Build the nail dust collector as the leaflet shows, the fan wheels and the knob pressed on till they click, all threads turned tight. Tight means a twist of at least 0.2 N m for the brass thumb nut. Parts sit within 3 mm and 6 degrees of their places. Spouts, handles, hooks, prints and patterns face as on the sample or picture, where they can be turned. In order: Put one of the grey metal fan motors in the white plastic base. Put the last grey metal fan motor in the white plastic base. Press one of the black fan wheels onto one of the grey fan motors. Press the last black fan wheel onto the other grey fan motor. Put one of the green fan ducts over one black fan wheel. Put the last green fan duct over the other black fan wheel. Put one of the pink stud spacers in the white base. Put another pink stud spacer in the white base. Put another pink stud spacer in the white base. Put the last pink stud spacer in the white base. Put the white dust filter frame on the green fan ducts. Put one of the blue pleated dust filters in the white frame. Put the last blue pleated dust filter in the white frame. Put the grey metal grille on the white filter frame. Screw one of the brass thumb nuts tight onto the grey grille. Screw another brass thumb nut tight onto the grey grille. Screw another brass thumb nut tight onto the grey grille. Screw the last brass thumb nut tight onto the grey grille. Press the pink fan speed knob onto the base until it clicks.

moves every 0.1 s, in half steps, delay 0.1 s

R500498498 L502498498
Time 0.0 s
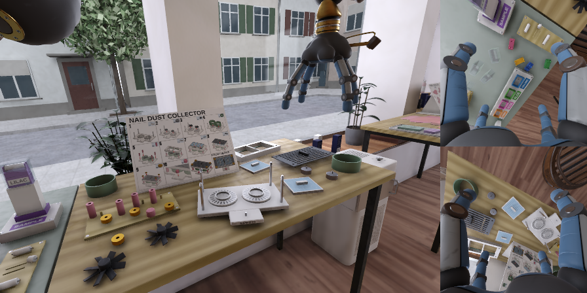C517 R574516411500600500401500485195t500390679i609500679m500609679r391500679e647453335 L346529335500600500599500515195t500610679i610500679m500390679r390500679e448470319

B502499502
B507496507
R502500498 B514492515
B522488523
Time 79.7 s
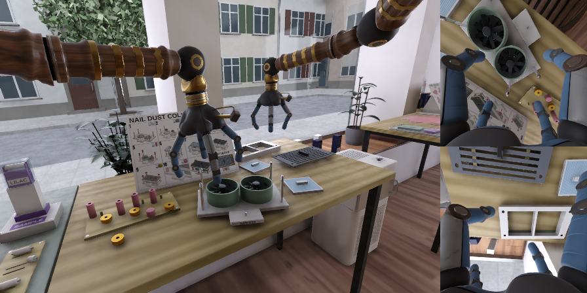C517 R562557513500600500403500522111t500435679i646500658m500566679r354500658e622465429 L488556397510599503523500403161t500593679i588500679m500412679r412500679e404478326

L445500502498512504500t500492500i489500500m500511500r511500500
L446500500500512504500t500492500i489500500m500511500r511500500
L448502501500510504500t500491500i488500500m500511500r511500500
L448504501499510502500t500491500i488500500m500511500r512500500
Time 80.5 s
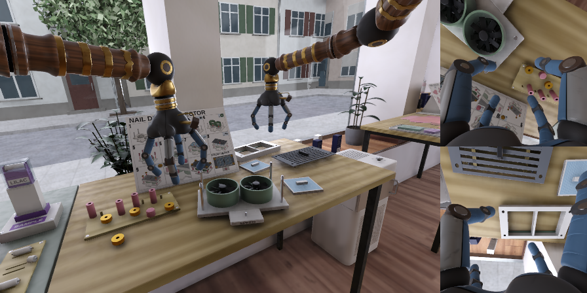C517 R561557512500600500403500522111t500435679i646500658m500566679r354500658e622465429 L464559399506600500505500400113t500571679i561500679m500439679r439500679e396471319

L448510501501510503500t500488500i487500500m500513500r513500500
L448512501500510504500t500488500i487500500m500513500r513500500
L451512500500512504500t500488500i487500500m500513500r513500500
L453510501501512503500t500488500i487500500m500513500r513500500
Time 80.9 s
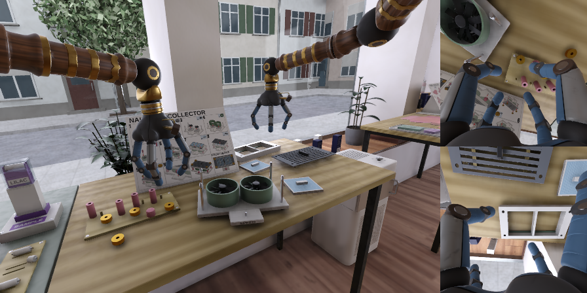C517 R562557512500600500403500522111t500435679i646500658m500566679r354500658e622465429 L454561400504600500497500400087t500558679i547500679m500452679r452500679e393468316

L455512500501512503500t500488500i487500500m500513500r513500500
L462512499500512504500t500488500i487500500m500514500r513500500
L471512499500510504500t500488500i494500499m500507499r507500499
L482512500501510503500t500488500i494500499m500507499r507500499
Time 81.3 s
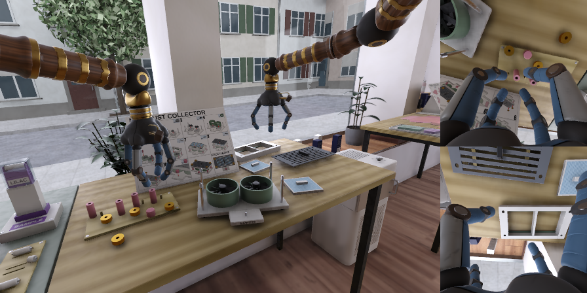C517 R561557512500600500403500522111t500435679i646500658m500566679r354500658e622465429 L444564400501600499487499401052t500541679i530500680m500469680r469500680e391467314

L489512499501508503500t500488500e502498505
L495510497t500499499i495500499m500506499r505500499e503498508
L496506498502502501500t500499500i499500500m500501500r501500500
Lt500499500m500501500
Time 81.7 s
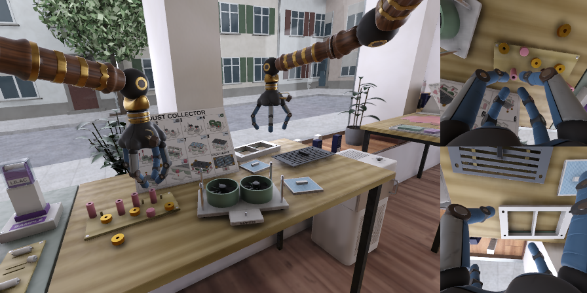C517 R562557512500600500403500522111t500435679i646500658m500566679r354500658e622465429 L442567401500600500482500402036t500531679i526500678m500475678r475500678e391467314

Lt500493499i495500498m500505498r505500498
Lt500499500i500500501m500499500r500500501
Lt500499500i499500500m499500500r501500500
L500504496i502500501m500497501r498500501
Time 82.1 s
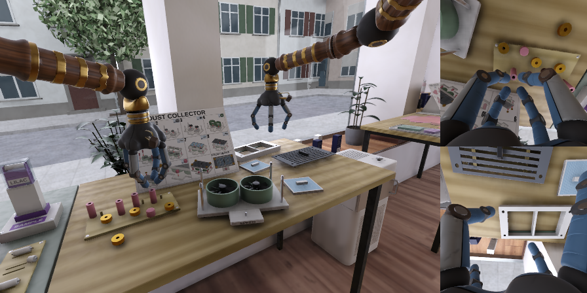C517 R562557512500600500403500522111t500435679i646500658m500566679r354500658e622465429 L442567401500600500482500402031t500527678i524500678m500476678r476500678e391467314

L500514496t500498499i497500498m500502499r502500498
L499526497t500498500i501500500m500499500r499500500
L501536498m500499501
L501538498t500497501i498500501m500502501r502500501
